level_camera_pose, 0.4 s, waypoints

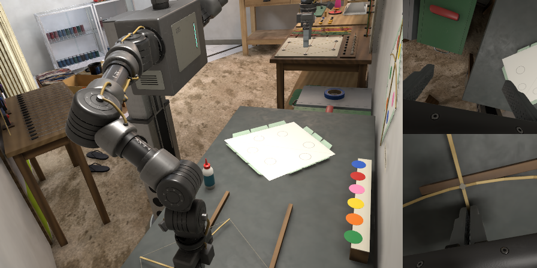R -99 689 490, 0 100 0, 42 0 91, 4. L 403 400 1366, 0 100 0, -36 0 -93, 110. Base. Camera 713, -7 50 86, 99 14 0
R475672372500600500542500591004 L601600591500600500464500407110 B500500500

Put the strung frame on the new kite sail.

R479649378500600500535500594000
